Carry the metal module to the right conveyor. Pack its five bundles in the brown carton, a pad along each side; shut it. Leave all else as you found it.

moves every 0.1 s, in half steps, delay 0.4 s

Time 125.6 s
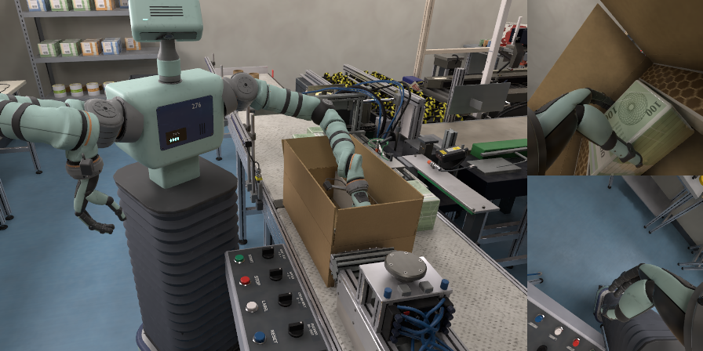C527 R422611416564576508424565491025t512521604i518558605m503558605e343557439 L570663479507597476478525594080t512512603i518414605m504415606e553606581

L498406506t500498501
L498394503
L499390502i500501500
L499390502
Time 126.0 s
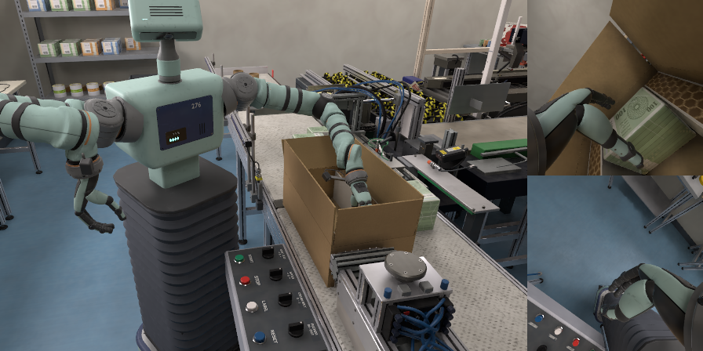C527 R422611417564576508424565491025t512521604i518558605m503558605e343557439 L570655481507597476478525594080t513513602i518410604m504409606e554601585

L498392506502502501500
L503400522504506501500
L510414546507512500500
L517444573512518501500
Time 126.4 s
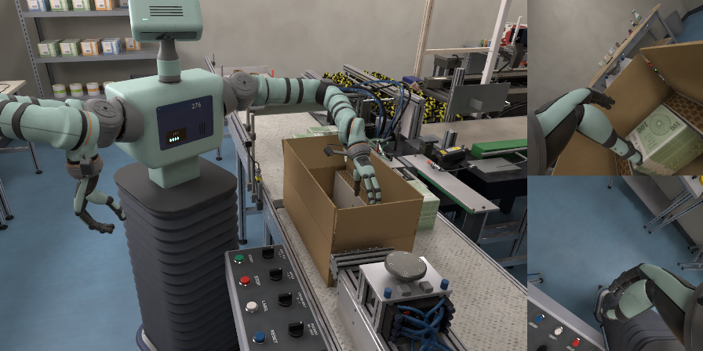C527 R422611416564576508424565491025t512521604i518558605m503558605e343557439 L570633481507597476478525594080t513510603i518411604m504410606e555588587

L522472595516524502500
L525488602518526503500
L524494599518526503500
L519496580515520504500
